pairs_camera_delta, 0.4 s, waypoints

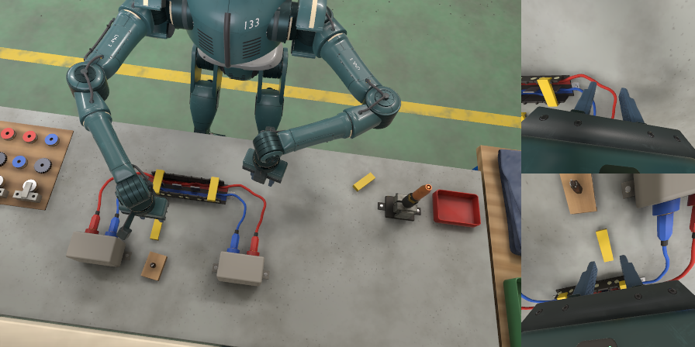R -301 119 1036, -6 38 92, -99 -16 0, 42. L 6 15 1079, -5 38 93, 93 36 -9, 42. Base. Camera 1919, 5 -37 -93

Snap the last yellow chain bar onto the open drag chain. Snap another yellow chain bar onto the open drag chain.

R: position x=+0 y=+18 z=+8 | L: position x=+145 y=-11 z=+12 rotation rx=-0.2 ry=+5.3 rz=+13.2 | base forward=+0 left=+0 turn_left=+0.0
